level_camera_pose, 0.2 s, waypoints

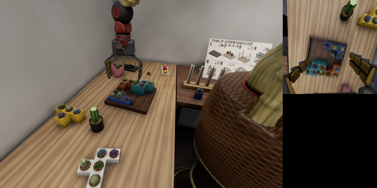R -70 311 580, 0 100 -2, -100 0 5, 132. Base. Camera 464, 2 57 82, 100 -4 0
R483578395500600498400500505132 B500500500

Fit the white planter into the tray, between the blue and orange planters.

R482578389501600499403500475132
